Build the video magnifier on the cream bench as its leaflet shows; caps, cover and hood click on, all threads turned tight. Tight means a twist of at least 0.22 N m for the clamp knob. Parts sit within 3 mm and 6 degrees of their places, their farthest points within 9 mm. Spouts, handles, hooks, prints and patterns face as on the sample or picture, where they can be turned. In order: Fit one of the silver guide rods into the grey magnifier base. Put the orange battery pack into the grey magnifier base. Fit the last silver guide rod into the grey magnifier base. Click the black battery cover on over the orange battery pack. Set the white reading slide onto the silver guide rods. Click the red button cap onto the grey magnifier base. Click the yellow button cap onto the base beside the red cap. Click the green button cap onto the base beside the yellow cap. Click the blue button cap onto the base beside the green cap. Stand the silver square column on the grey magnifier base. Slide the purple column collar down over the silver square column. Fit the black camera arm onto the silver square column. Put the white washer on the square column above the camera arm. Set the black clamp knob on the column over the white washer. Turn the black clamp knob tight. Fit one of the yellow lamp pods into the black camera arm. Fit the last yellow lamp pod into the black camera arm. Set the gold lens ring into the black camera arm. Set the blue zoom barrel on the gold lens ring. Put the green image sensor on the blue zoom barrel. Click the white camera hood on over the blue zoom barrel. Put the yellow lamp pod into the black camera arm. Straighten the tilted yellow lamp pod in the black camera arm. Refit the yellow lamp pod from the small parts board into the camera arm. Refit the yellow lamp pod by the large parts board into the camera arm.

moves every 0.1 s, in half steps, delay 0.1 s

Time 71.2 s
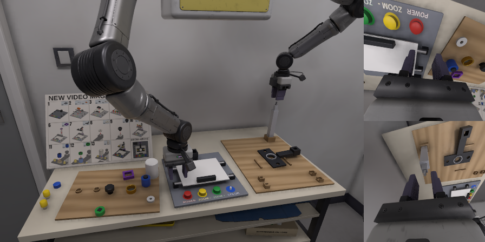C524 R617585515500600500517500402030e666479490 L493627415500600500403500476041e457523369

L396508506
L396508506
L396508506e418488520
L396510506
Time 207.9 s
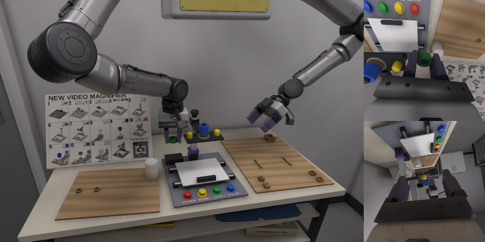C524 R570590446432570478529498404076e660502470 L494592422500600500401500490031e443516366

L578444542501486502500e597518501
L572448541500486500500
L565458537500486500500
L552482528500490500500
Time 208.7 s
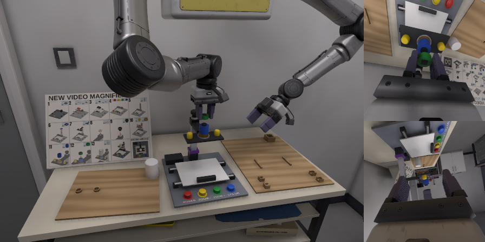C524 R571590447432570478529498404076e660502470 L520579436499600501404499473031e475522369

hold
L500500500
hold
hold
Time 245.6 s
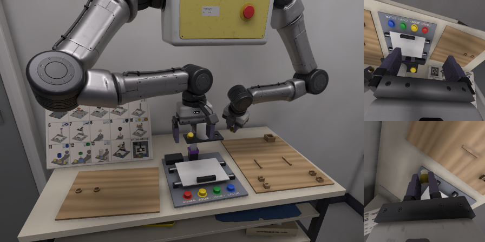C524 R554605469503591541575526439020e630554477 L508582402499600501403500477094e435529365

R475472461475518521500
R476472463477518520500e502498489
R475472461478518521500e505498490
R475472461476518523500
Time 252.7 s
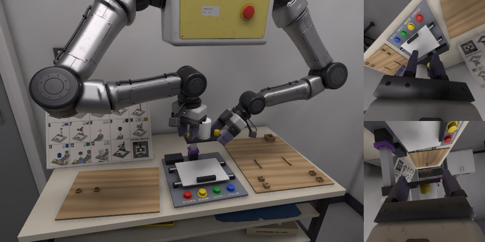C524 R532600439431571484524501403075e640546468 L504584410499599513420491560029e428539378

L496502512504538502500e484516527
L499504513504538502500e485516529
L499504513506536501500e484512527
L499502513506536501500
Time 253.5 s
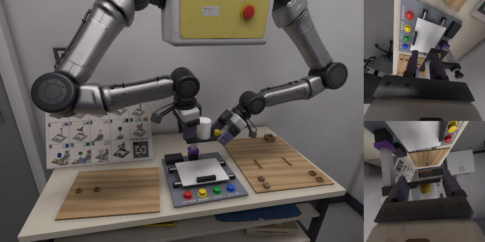C524 R532600439431571484524501403075e640546468 L503585415506598519465484592029e421544389

L500502512506538501500
L502502513504536499500
L502502513504536499500
L502504513504538499500e485510536
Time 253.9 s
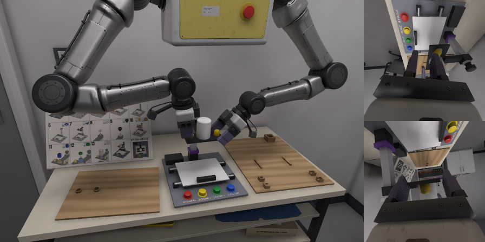C524 R532600439431571484524501403075e640546468 L503585418512597521492480598029e418546395

L502504513504538499500e485510539
R500500500 L502502513504536499500e487508535
L503502512505536497500e487508532
L503502512505538497500e486508533
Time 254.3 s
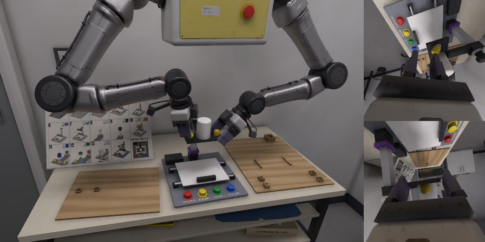C524 R532600439431571484524501403075e640546468 L504586421518596520520477595029e415548402

L503502512504538499500e489508534
L503502512504536499500e490506535
L506504513505536497500
L504504514505536497500
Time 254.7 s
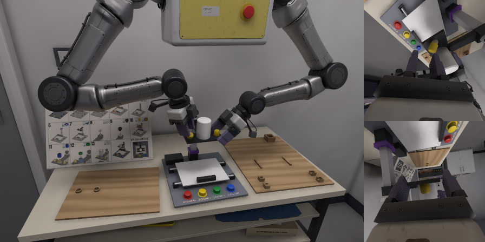C524 R532600439431571484524501403075e640546468 L505587424524595517546473585029e412550410

L503502512503536498500
L505502511503534498500
L507502510503530498500
L504502509503526498500
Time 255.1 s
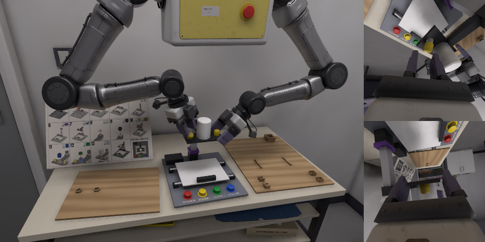C524 R532600439431571484524501403075e640546468 L506587427530594513566469568029e410551418

L502500506501518497500
L502500503499510498500
L501500502500504500500
hold
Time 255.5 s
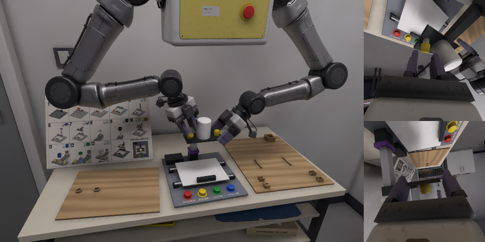C524 R532600439431571484524501403075e640546468 L506587428533594509575468557029e409551423

hold
L500500500500500500500
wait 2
L501510502
L504520502499500498500
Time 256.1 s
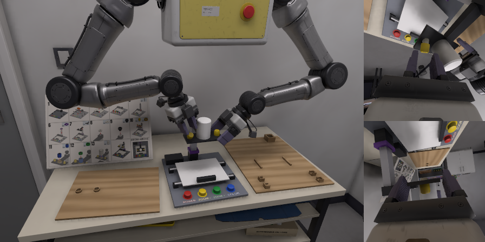C524 R532600439431571484524501403075e640546468 L506588428533594509576468557029e409551423

L505522504
L507520503
L507518503
L506514501
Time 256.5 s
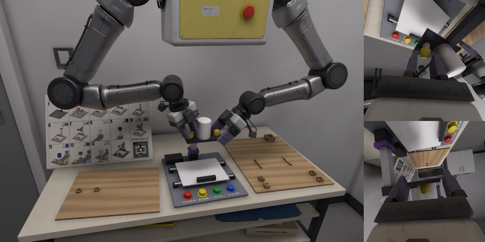C524 R532600439431571484524501403075e640546468 L508592429534594509575467557029e410552424

hold
L500502500
L500502500500502500489
hold
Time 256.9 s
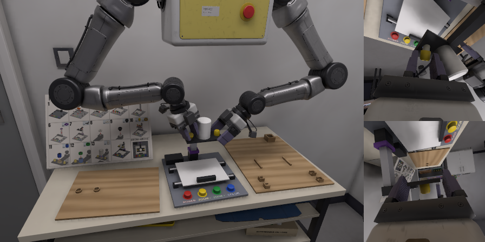C524 R532600439431571484524501403075e640546468 L508594429534594509575467557029e411553424

hold
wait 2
L500500500500500500496
hold
hold
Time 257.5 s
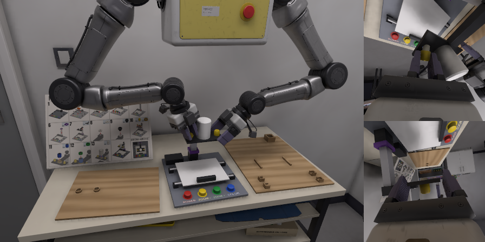C524 R532600439431571484524501403075e640546468 L508594429534594508576467556020e411553424

L500498500
L497490499
L496484498500498500500
L496484498494492499500
L496486498490486495500
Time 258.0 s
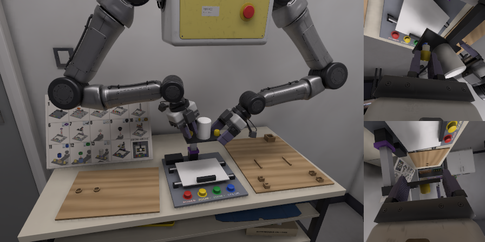C524 R532600439431571484524501403075e640546468 L508592429534594508575467558020e410552424

L493490500483480492500
L493494500479476490500
L494496502478474488500
L495496503480472487500
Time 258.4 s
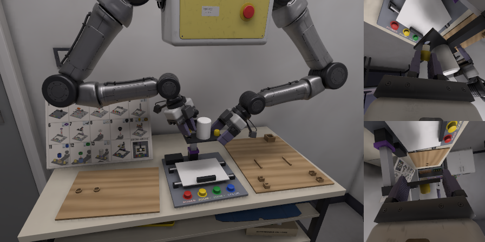C524 R532600439431571484524501403075e640546468 L506590429539592502563472573020e407550422

L496496505480472487500
L499496506479474485500
L502498506480474484500
L502498506480472484500
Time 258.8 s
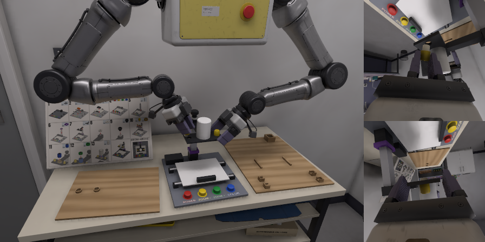C524 R532600439431571484524501403075e640546468 L506589430549587496543479588020e403546421

L502498506482472483500
L504498507482472483500
L504498507482472483500
L505498508484474482500
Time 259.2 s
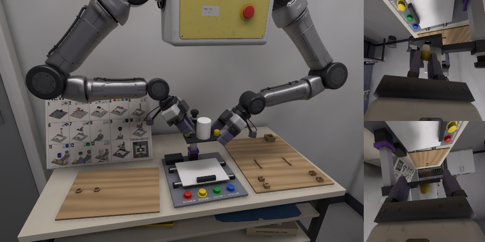C524 R532600439431571484524501403075e640546468 L506589431560580496521489597020e399542418

L504498507486478483500
L504500507488482486500
L503500505493486490500
L502498503497492495500
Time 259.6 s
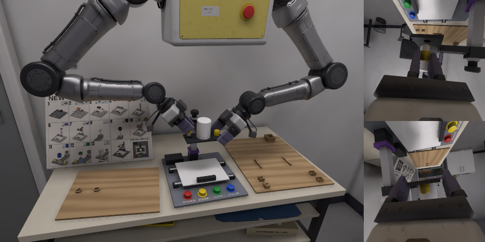C524 R532600439431571484524501403075e640546468 L507588433570572499504497600020e397539416

L500500500499496498500
L500500500
hold
hold
hold
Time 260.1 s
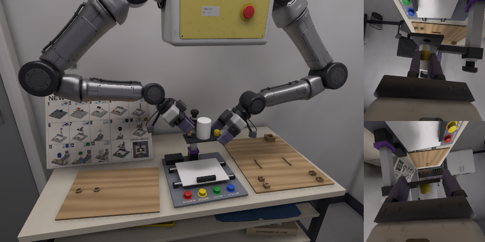C524 R532600439431571484524501403075e640546468 L508588433571571501501498600020e397538415

L502506499
L502514499499500498500
L502520499
L500522500
L500520500
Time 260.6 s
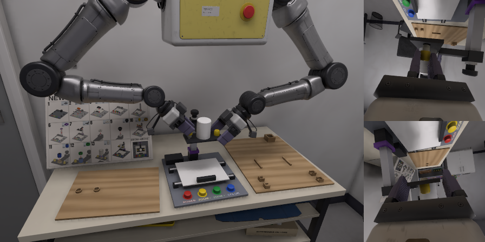C524 R532600439431571484524501403075e640546468 L508591433571570500501499600020e397539416

L500514500
hold
hold
hold
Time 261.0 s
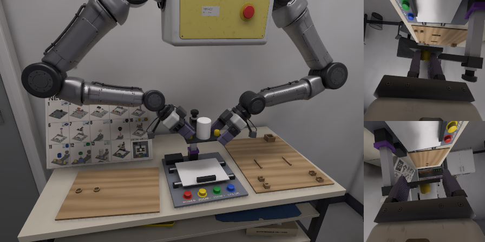C524 R532600439431571484524501403075e640546468 L508594433571570500501499600020e398540416

L500500500500500500511
hold
hold
hold
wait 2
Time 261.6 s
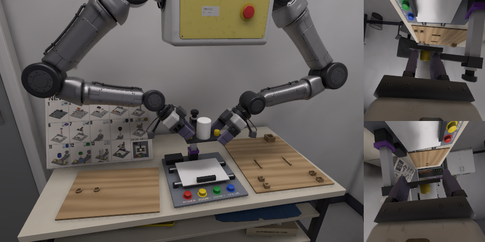C524 R532600439431571484524501403075e640546468 L508594433571570500501499600031e398540416

L496494501
L486486500
L476476499
L467468497500498500500
L467470490499490503500
